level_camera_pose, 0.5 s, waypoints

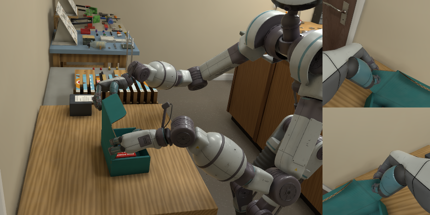R -202 630 1302, -12 54 -83, -99 3 16, 0, tips 21 45 153, 30 62 154, 6 67 155. L -101 631 1005, -60 53 59, 70 -1 72, 0, tips 21 -48 153, 29 -66 154, 5 -70 155. Base. Camera 1610, 4 43 90, 100 -9 0
R450657576488554417401503516000t500500500i500500500m500500500 L475658501440553559570499572000t500500500i500500500m500500500 B500500500

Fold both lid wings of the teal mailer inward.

R454657574459557429415505552000t502516495i499491496m500491496 L477657506424556532538498593000t503486495i500509496m500507497
